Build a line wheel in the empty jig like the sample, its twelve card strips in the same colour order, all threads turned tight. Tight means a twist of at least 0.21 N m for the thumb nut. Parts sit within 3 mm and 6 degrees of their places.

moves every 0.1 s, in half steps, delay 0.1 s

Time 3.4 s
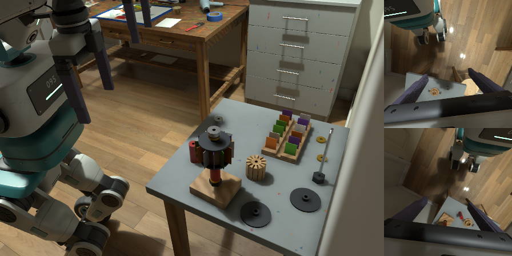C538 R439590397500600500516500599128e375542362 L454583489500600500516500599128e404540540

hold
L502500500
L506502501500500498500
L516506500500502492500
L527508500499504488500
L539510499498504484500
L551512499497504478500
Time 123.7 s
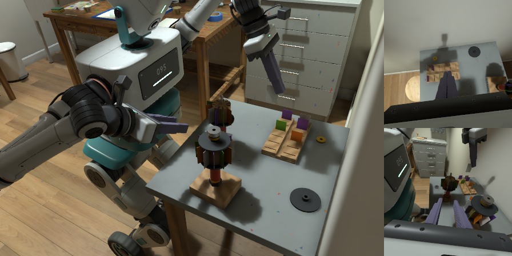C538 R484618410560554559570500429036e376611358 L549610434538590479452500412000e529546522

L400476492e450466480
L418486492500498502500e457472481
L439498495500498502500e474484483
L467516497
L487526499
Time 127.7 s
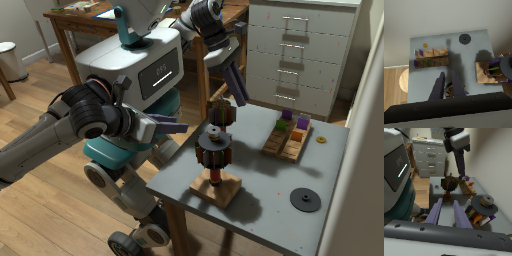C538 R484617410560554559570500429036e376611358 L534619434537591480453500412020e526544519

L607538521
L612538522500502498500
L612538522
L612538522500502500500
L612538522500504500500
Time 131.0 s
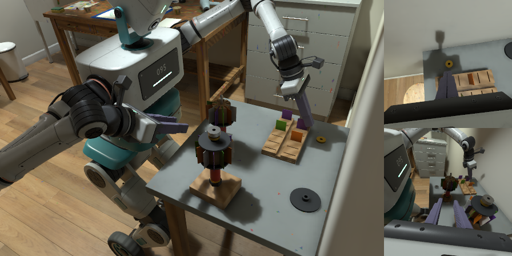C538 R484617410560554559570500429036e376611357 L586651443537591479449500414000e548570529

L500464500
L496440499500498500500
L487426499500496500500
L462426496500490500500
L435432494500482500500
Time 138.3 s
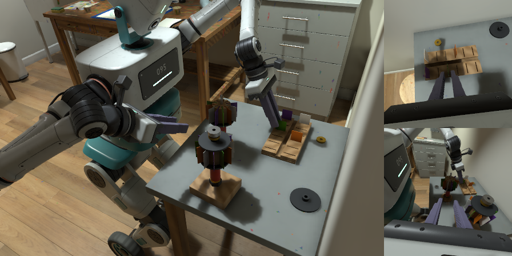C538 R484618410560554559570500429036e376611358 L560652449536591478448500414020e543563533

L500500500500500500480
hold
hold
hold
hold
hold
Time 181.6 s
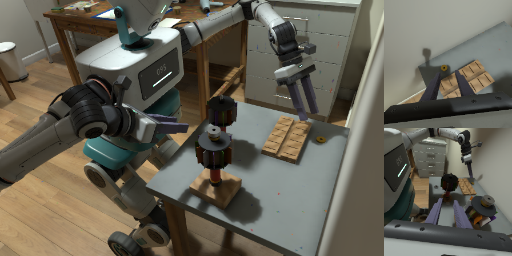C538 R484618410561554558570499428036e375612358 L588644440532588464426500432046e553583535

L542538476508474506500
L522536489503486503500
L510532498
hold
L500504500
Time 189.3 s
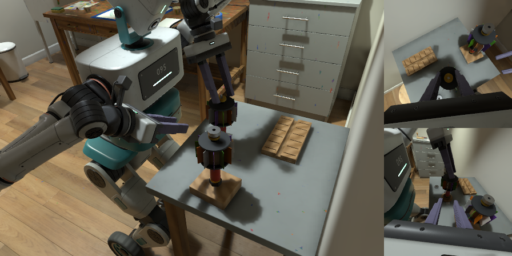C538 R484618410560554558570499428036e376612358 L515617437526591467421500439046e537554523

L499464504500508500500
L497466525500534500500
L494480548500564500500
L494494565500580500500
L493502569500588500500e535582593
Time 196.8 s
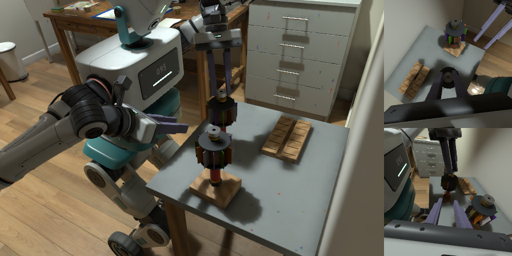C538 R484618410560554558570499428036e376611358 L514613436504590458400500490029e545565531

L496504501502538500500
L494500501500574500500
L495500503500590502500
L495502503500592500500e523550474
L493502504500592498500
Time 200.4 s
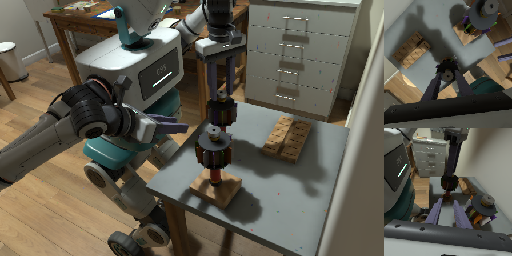C538 R484618410560554558570499428036e376611358 L513615439500600500424500436044e531550512

L500500498500386500500
L500502500500388500500e458468505
L500500500500388500500
L500498500500386500500
L500498500500386500500
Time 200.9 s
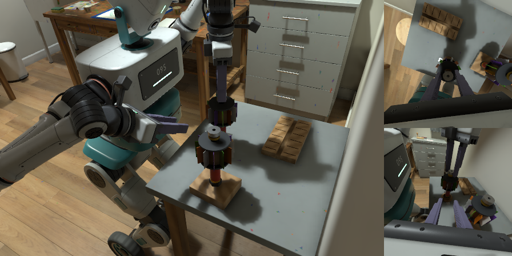C538 R484618410560554558570499428036e376612358 L513615439500600500520500402044e520541513

L500500500500388500500e469482499
L500500500500390500500
L500502500500394500500
L498500500502414500500
L500500500500440500460
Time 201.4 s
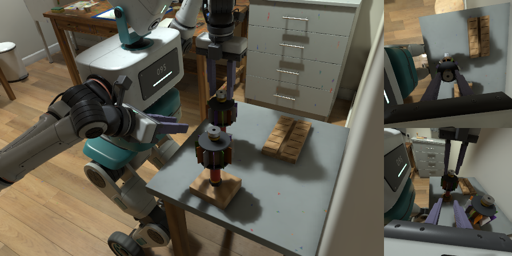C538 R484618410560554558570499428036e376611358 L513615439500600500593500462044e509536513

L502500500500468500460
L500500500500490500460
L500500500500500500466
hold
hold
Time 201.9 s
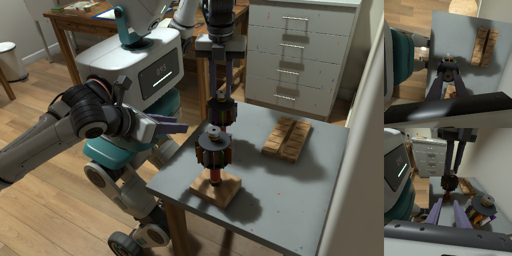C538 R484618410560554558570499428036e376612358 L514615439500600500597500476030e507535513

hold
L500500500500548500500
L500500500500594500500
L500500500500612500500
L500500500500612500500
L500500500500612500500
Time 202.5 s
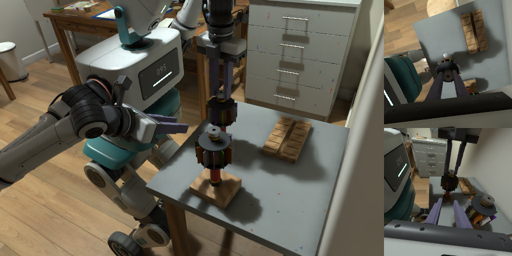C538 R484618410560554558570499428036e376612358 L513615439500600500561500421030e518540513

L500500500500612500500
L500500500500614500500e540528497
L500500500500614502500
L498500500500612502500
L500500500500612500500
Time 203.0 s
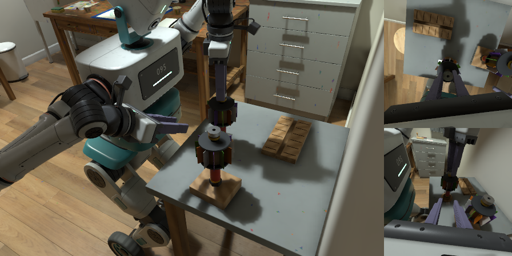C538 R484618410560554558570499428036e376611358 L514615439500600500460500408030e530549512

L500500500500614500500e529530493
L500500500500614500500
L500500500500612500500
L500500500500612500500
L500500500500614500500
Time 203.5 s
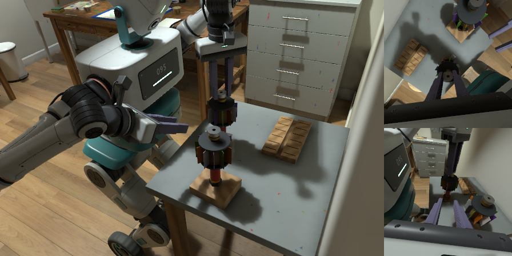C538 R484618410560554558570499428036e376611358 L514615439500600500400500491030e538558509

L500500500500614500500e518530490
L500500500500612500500
L500500500500612500500
L500500500500614500500e514526489
L498500500500614500500e505508497
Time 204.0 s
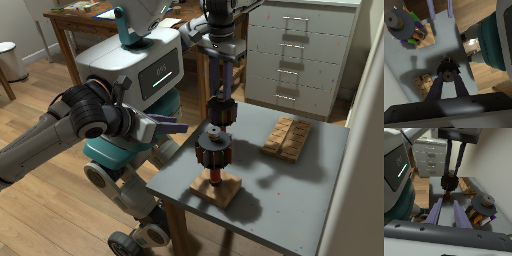C538 R484618410560554558570499428036e376612358 L514615439500600500444500583030e543566506

L498500500500614500500e500498500
L500500500500614500500e500500500
L500500500500612500500e498498500
L500500500500612500500e500502498
L500500500500614500500e500500500
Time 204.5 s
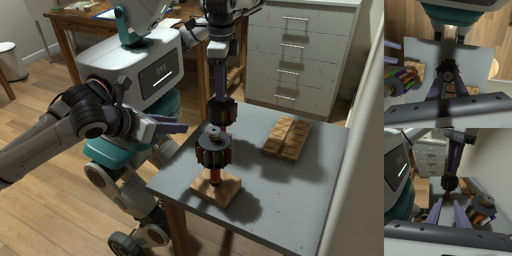C538 R484618410560554558570499428036e376612358 L513615439500600500546500589030e543567506

L500500500500614500500e500500500
L500500500500614500500e500500500
L500500500500614500500
L500500500500612500500e510522488
L500500500500606500500
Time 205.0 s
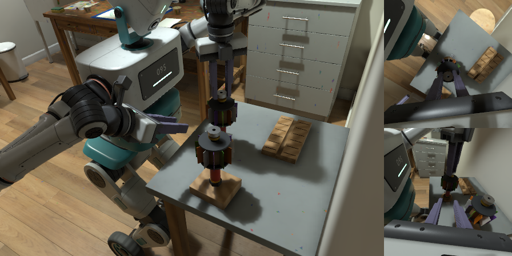C538 R484618410560554558570499428036e376611358 L514615439500600500600500502030e544569504

L500500500500566500500
L500500500500524500500
hold
hold
L500500500500498500512
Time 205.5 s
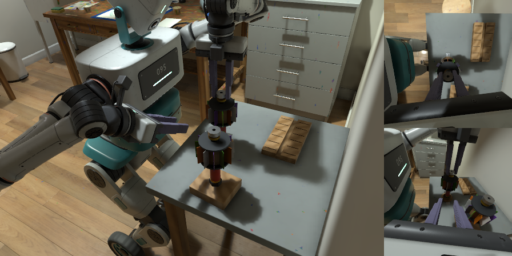C538 R484618410560554558570499428036e376611358 L514615439500600500593500463030e545572503

hold
L500500500500500500500
hold
hold
hold
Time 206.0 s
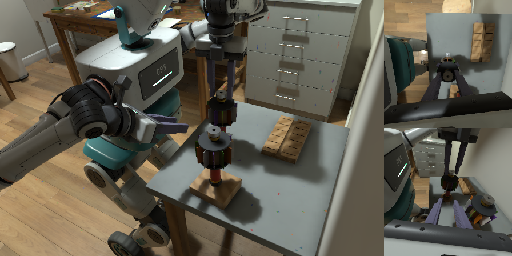C538 R484618410560554558570499428036e376611358 L514615439500600500593500463042e545572503

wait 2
L500500500500452500500
L500500500500404500500e489472515
L500498500500388500500
L498498500500388500500e485466516
L500500500500388500500
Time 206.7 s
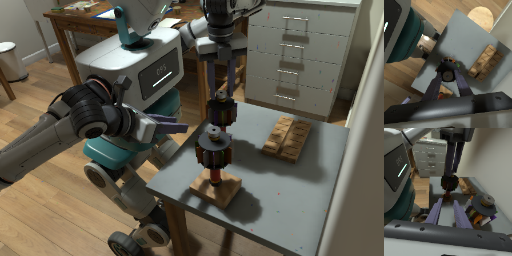C538 R484618410560554558570499428036e376611358 L513615439500600500592500539042e542565506

L500500500500388500500e483468514
L500500500500386502500
L500500500500386500500e479468515
L500500500500388500500
L498500500500388500500e474466514
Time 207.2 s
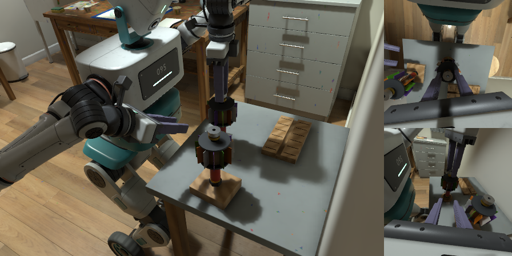C538 R484618410560554558570499428036e376611358 L513615439500600500511500599042e537557509

L500500500500386500500
L500500500500386500500e470466513
L500500500500388500500
L500498500500388500500
L500498500500388500500e461466509
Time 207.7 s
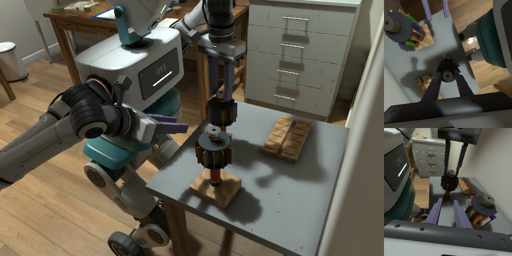C538 R484618410560554558570499428036e376611358 L513615439500600501418499557042e529548512

L500500500500388500500
L500500500500386500500
L500500500500386500500e453468502
L500500500500388498500e462476502
L500500500500388498500e484492502
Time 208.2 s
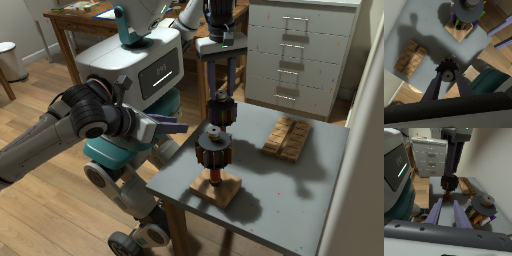C538 R484618410560554558570499428036e376611358 L513615439500600500411500455042e517540513

L500500500500388500500e496498501
L500500500500388500500e498498498
L500500500500386500500e496498499
L500500500500386500500e502502500
L500500500500388500500e504502499
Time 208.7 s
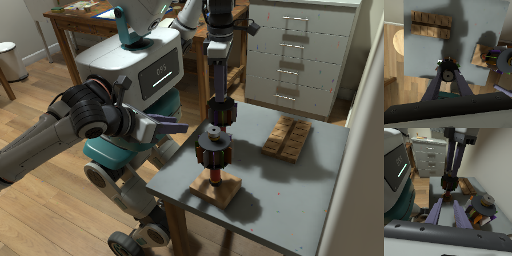C538 R484618410560554558570499428036e376612358 L513615439500600500497500400042e517539513

L500500500500388500500e502500500
L500500500500386500500e500500498
L500500500500386500500
L500500500500386500500
L498500500500396500460
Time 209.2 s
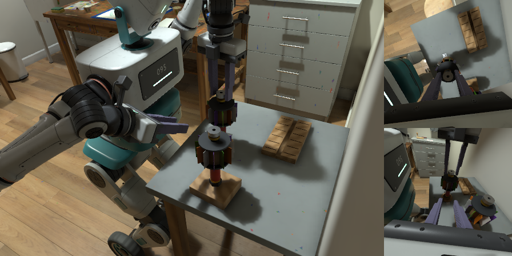C538 R484618410560554558570499428036e376612358 L513615439500600500586500449042e512537513

L500500500500436500460
L502500500500476502460
L500500500500496502471
hold
hold
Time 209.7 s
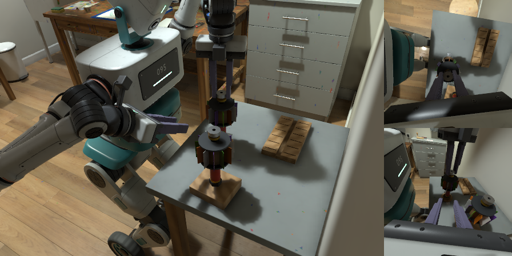C538 R484618410560554558570499428036e376612358 L514615439500600500597500476029e508535513

hold
hold
L500500500500548500500
L500500500500596500500
L500500500500612502500
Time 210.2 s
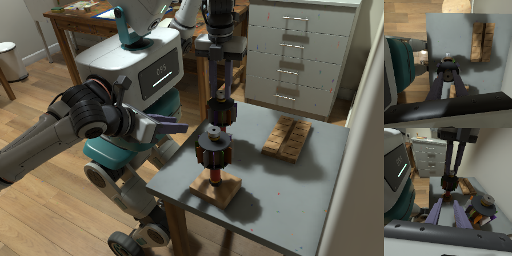C538 R484618410560554558570499428036e376612358 L513615439500600500583500444029e513538513

L500500500500612500500
L500500500500612500500
L500500500500612500500
L500500500500614500500e540530495
L500500500500614500500
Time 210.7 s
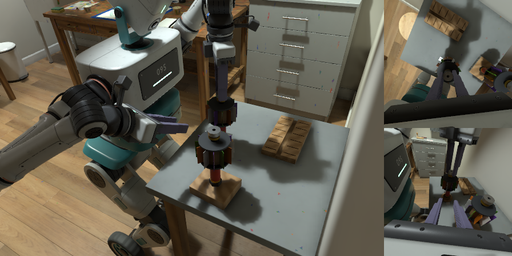C538 R484618410560554558570499428036e376612358 L513615439500600500491500400029e527546513

L500500500500612500500
L500500500500612502500
L500500500500614502500e529530491
L500500500500614500500
L498500500500612500500
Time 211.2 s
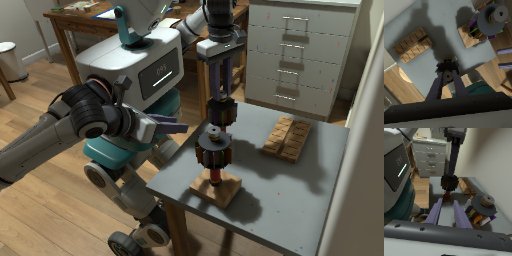C538 R484618410560554558570499428036e376611358 L514616439500600500408500460029e535555510

L500500500500612500500
L500500500500614500500
L500500500500614502500e520532489
L500500500500612500500
L500500500500612500500
